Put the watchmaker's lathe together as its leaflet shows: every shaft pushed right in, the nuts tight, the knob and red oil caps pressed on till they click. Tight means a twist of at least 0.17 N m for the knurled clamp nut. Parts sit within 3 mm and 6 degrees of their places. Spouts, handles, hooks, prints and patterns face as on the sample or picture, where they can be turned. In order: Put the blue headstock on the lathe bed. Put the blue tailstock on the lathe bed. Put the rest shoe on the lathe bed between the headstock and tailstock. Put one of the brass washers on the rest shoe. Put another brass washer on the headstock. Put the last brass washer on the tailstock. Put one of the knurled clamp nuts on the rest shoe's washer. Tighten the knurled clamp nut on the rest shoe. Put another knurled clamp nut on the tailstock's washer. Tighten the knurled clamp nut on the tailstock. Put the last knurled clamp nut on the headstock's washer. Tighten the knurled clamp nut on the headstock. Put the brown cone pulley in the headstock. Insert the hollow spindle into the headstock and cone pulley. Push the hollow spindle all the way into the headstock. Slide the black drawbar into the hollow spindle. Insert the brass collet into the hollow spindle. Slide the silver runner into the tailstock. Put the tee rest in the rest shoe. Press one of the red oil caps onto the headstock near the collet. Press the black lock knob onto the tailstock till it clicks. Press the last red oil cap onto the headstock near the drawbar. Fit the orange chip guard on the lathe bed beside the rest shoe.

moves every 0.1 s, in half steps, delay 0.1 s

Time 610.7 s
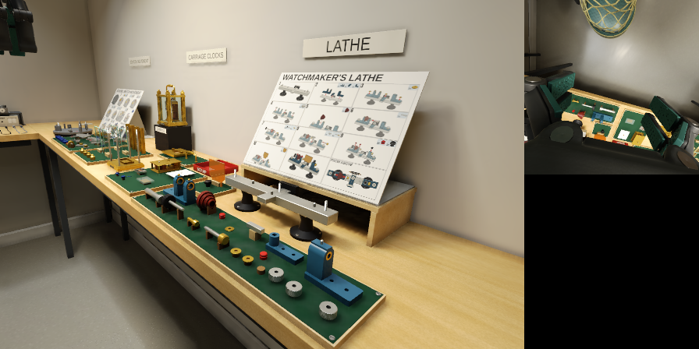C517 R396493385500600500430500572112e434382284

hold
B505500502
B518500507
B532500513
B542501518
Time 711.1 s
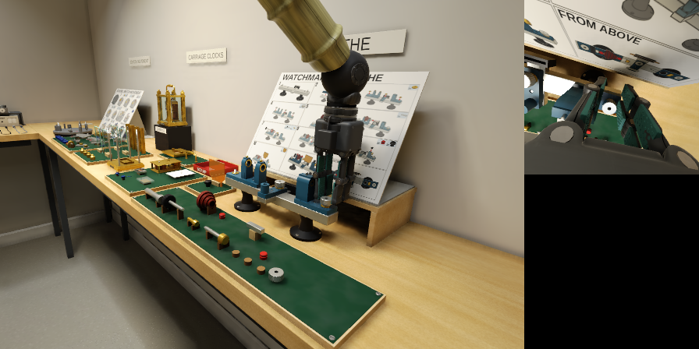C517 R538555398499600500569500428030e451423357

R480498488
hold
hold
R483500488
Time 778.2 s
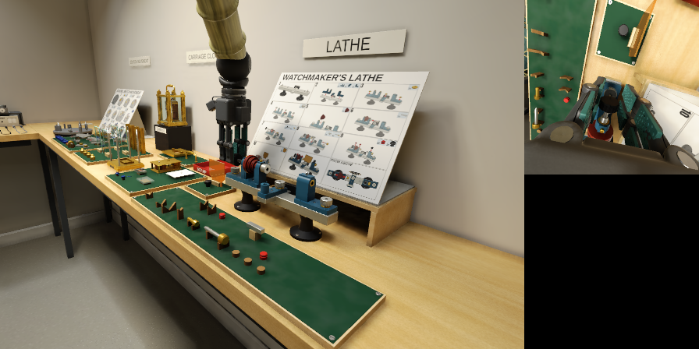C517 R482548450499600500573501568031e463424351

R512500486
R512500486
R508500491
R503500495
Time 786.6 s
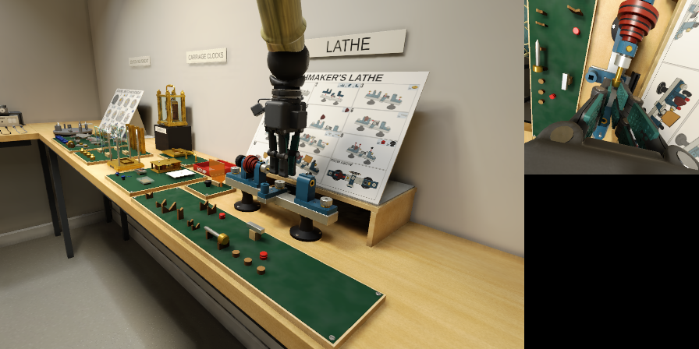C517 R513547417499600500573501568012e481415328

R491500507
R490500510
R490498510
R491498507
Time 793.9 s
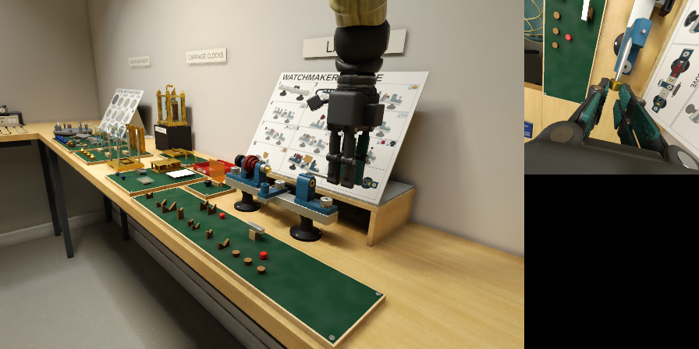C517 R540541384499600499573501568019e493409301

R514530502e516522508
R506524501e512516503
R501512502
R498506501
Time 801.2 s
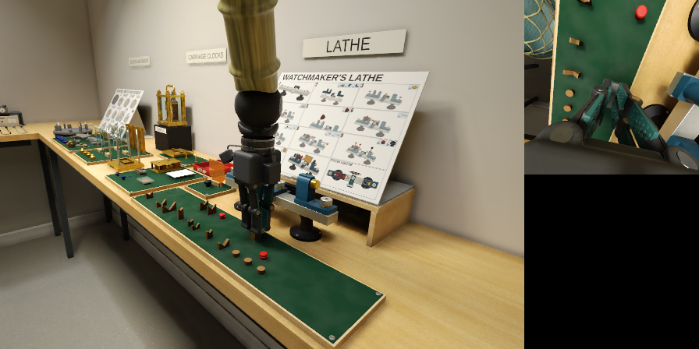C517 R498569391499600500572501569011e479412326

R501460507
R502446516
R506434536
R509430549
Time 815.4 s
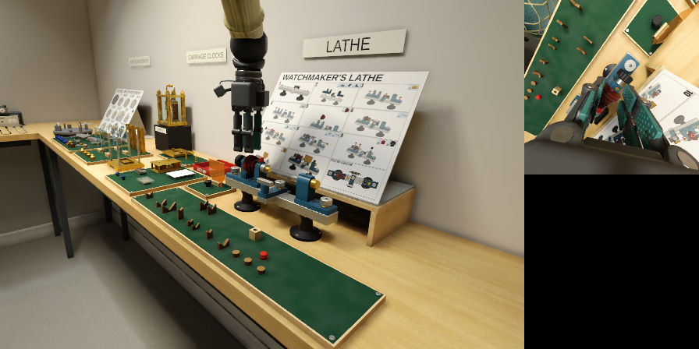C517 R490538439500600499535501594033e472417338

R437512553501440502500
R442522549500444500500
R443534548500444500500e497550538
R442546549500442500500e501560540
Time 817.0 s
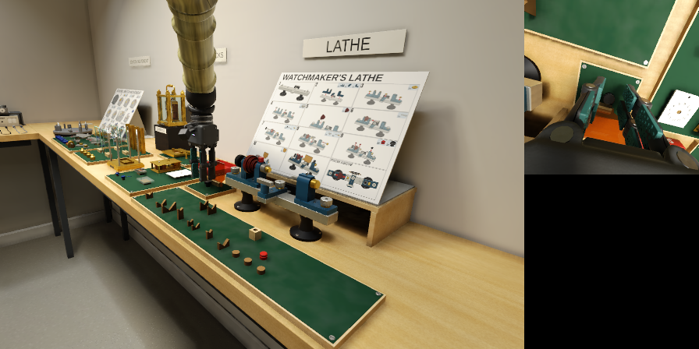C517 R458567467499600499431500573032e467450363

hold
hold
hold
hold
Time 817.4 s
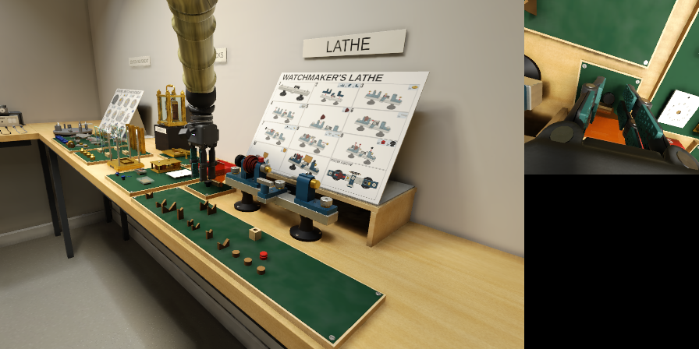C517 R458567467499600500431500573032e467450363

R499502498
R500508497
R502516499
R500520500
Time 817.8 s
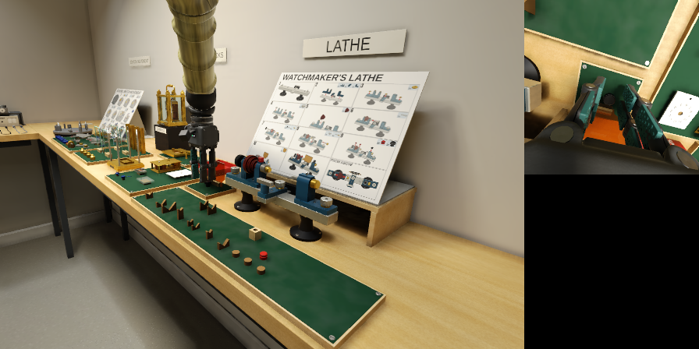C517 R458568467499600500431500573032e467450363

R500520500
R500514500
hold
R500502500
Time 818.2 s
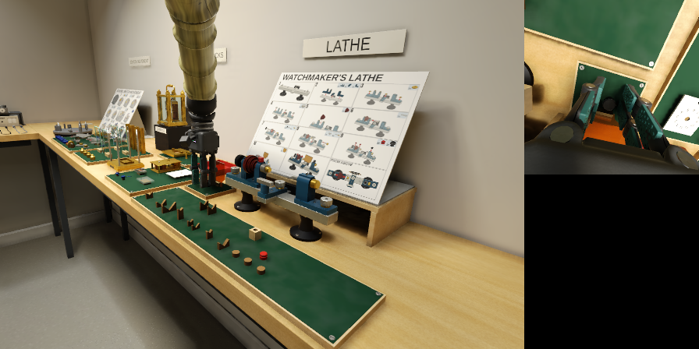C517 R458572467499600499431500573032e467453364

R500500500500500500468
hold
hold
hold
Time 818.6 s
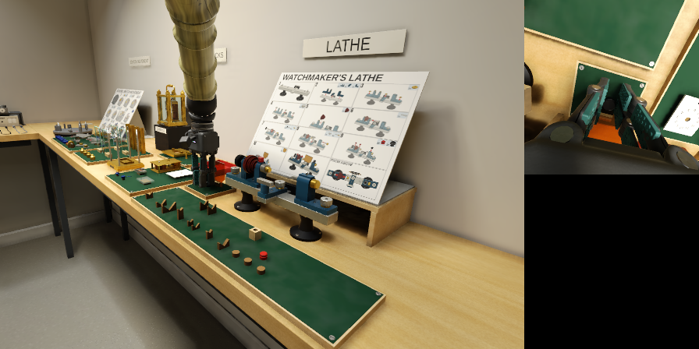C517 R458572467499600499431500573021e467453364

R499498498
R502488496
R505476493
R516460482
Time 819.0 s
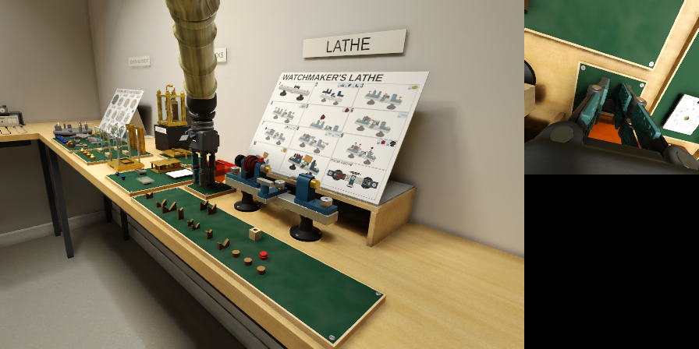C517 R459570466500600500431500573020e467452364

R529446469e528458465
R542430459
R548426451
R550424450
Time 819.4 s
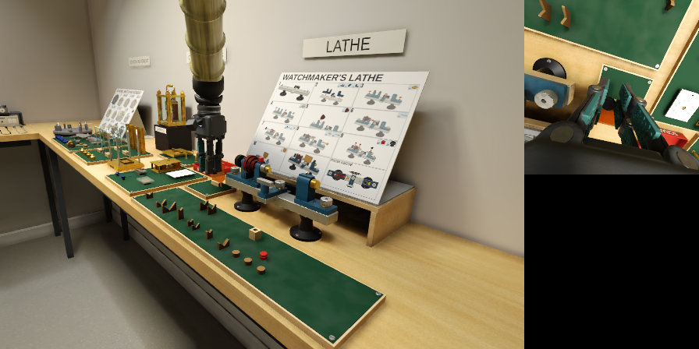C517 R466557459500600500431500573020e472442356

R550426450e535446438
R548430451e534454440
R547438453e529458443
R550456450e530468445
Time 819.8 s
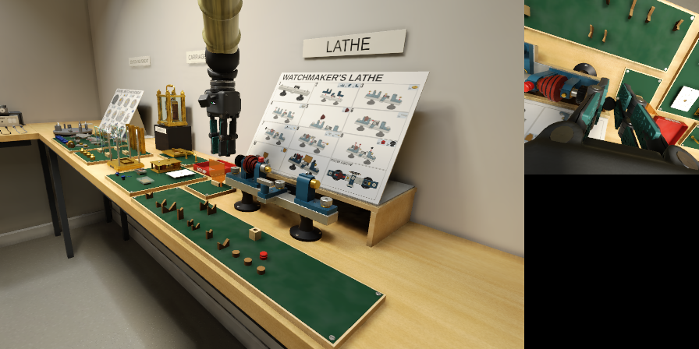C517 R476542448499600500431499572020e480430343

R554472446
R562484437500502500500
R569488432e543482435
R572492427e546488433
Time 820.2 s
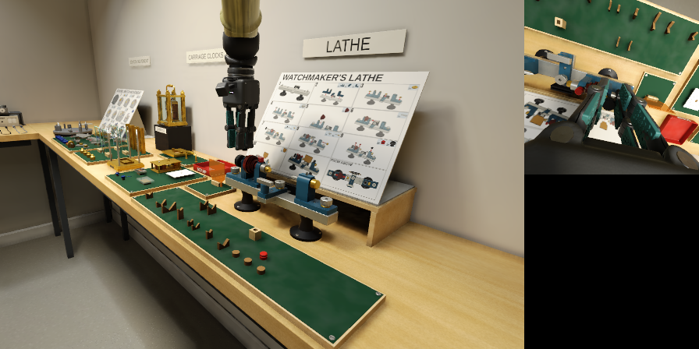C517 R489536435499600500432499573020e487423330

R574496426e542492433
R572500427e537494434
R571502428e536496436
R569502429e537498437
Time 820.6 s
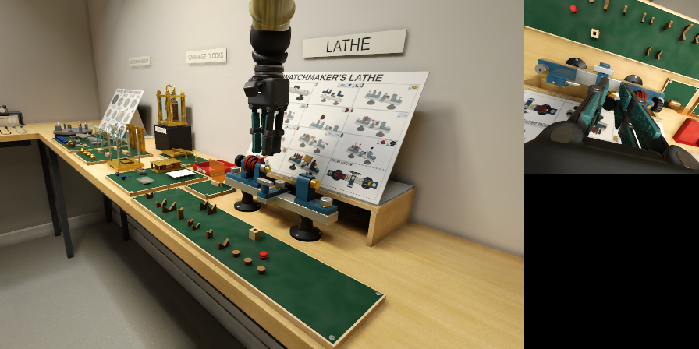C517 R505535419499600501432499573020e496421315

R567504433e532500441
R557504444e525502452
R540504458
R527504473
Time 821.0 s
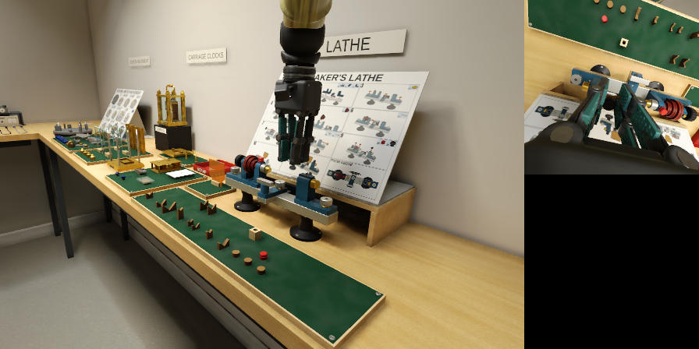C517 R519536405499600501432499573020e503421301

R517506483
R508504491
R503502495
hold
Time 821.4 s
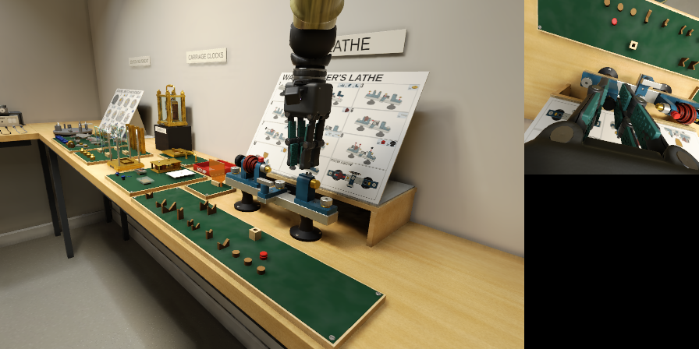C517 R522537402499600500432499573020e505421298

R500500500
hold
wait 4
R498502501
R498508501498498501500
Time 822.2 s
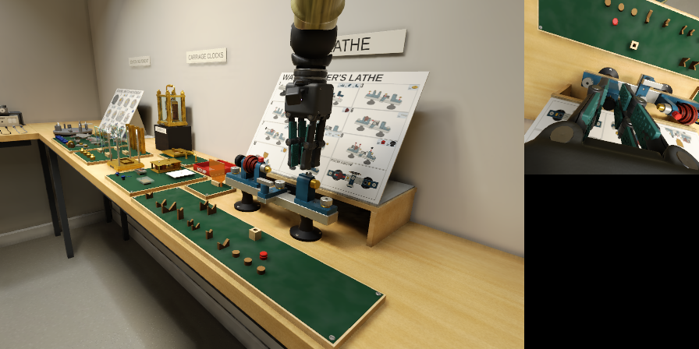C517 R522538401499600500432499573020e505421298

R498510501
R498510501500500500500
R500508500
R499510498
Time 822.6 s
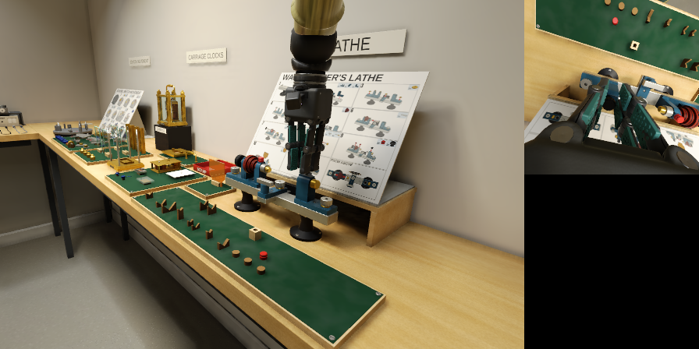C517 R522540402499600500431500573020e505423299

R499510498
R500510500
R500516500
R500520500
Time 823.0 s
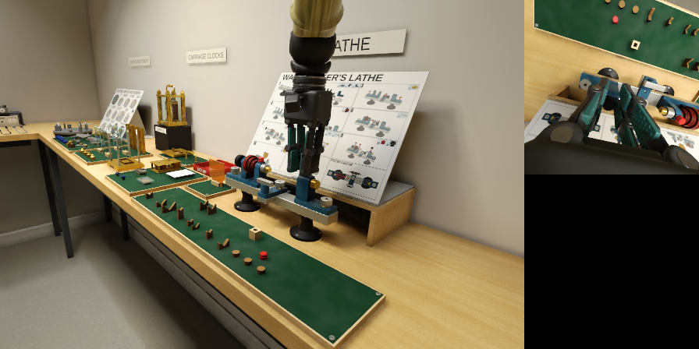C517 R522541402500600500431499573020e505423299

R500524500
R500528500e509518505
R499532498
R499536498
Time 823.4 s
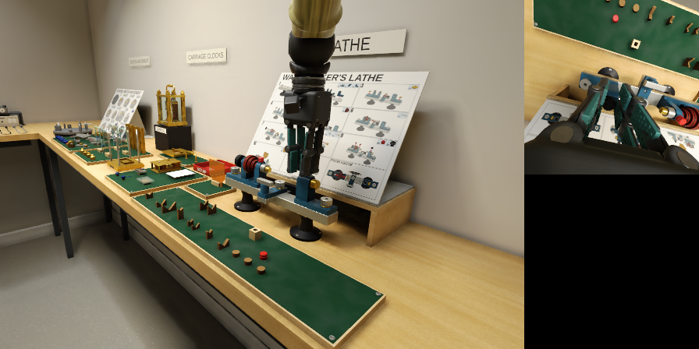C517 R522541402500600501431500573021e506423299

R499536498
hold
hold
R500502500498500501500
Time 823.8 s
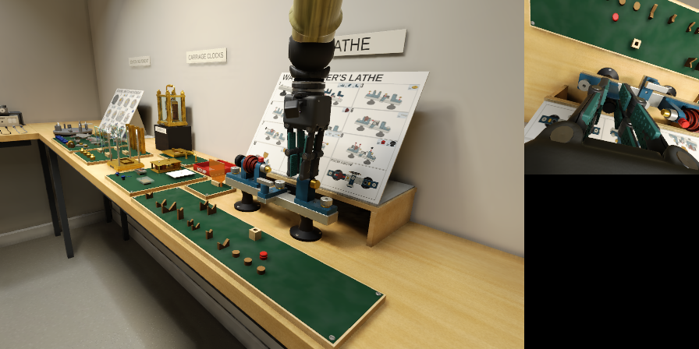C517 R522543402500600501431499573020e506424299

hold
hold
hold
hold
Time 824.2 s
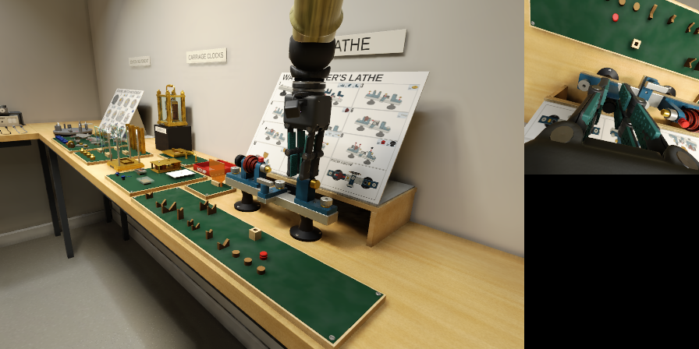C517 R522543402500600501431499573020e506424299

hold
R499494498498500501500
R499488498497500502512
R499486498
hold
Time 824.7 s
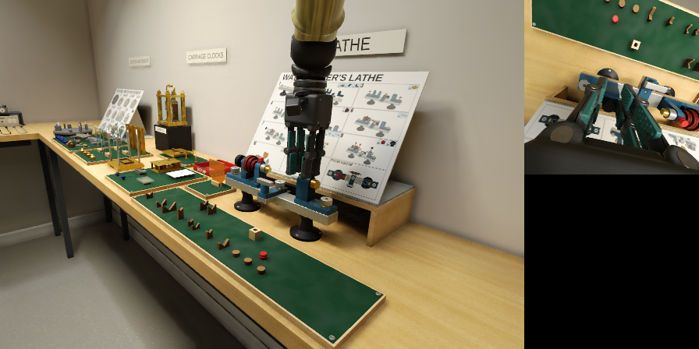C517 R522542402498600500431499573032e506424299

hold
R500498503
R500488500
R498476497
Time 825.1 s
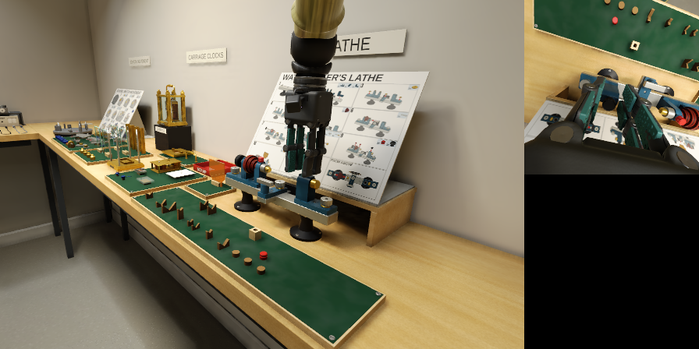C517 R522541402498600500431499573032e506423299

R490474488502492499500
R481484477502486499494
R474512464500480500500e511498468
R468540454500474500500e517510471
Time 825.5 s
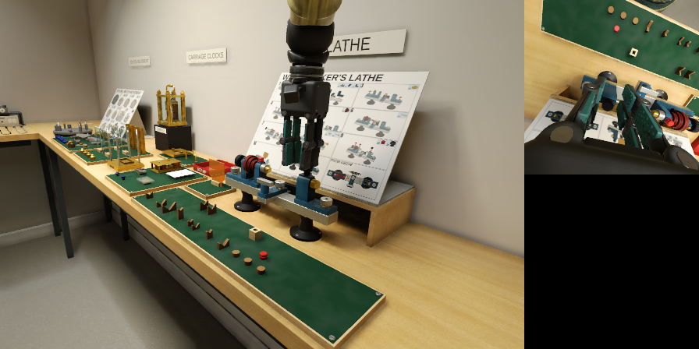C517 R520537398499600500426499567026e505420295

R464566449500470500500e517514476
R462578446500468500500e519520482
R459582446500468500500e520524487
R460578447500470500500e518522491
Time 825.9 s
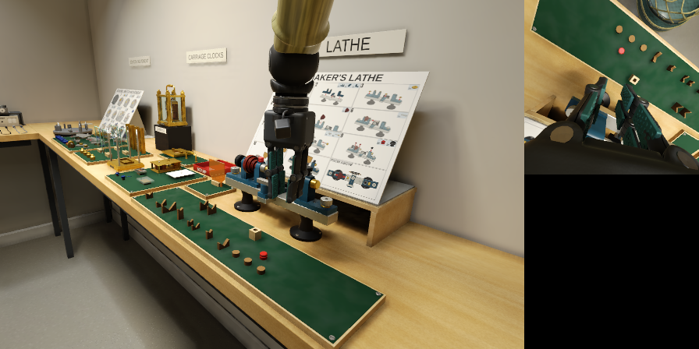C517 R512552386499600500413499549026e509423289

R467566455498474501500e515520496
R475550466500480500500e510516500
R481534477500486500500e506512498
R488522484500490500500
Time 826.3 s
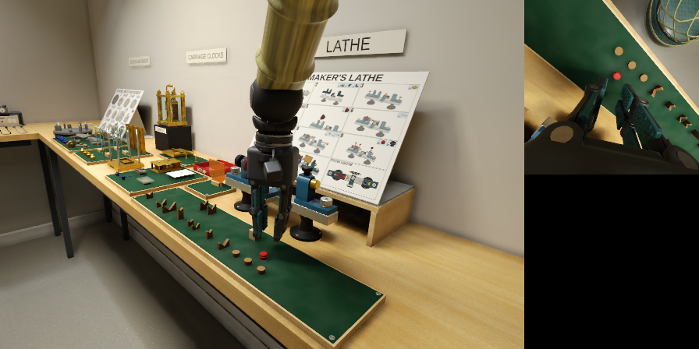C517 R505565377500600500405500532026e512427288

R495512491
R498506497
hold
R497500500
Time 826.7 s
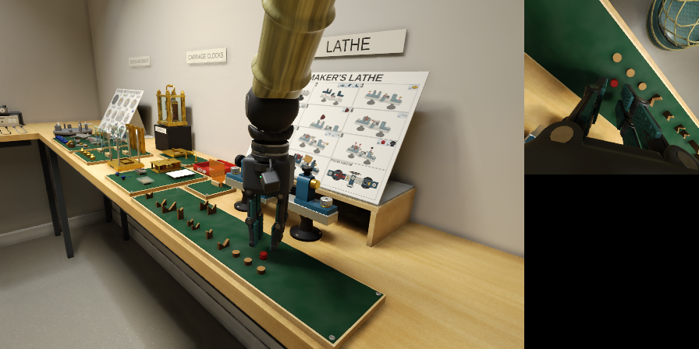C517 R504568376500600500404500529026e512428288

hold
hold
hold
R500510500500498500500
R500518500
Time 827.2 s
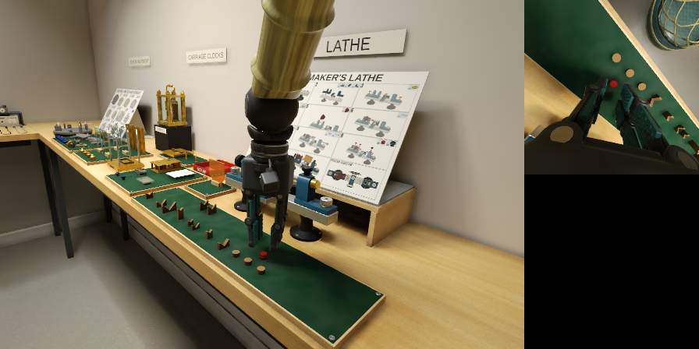C517 R504568376500600500404500529026e512428288

R500522500
R498518501
R498512501
R500506500500500500474
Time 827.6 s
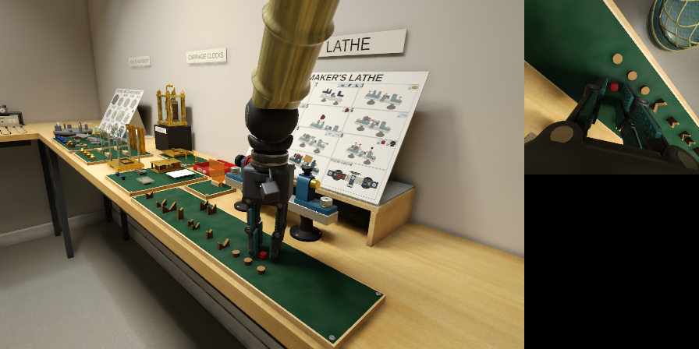C517 R504572376499600500404499528026e513430290

hold
hold
hold
R498498501
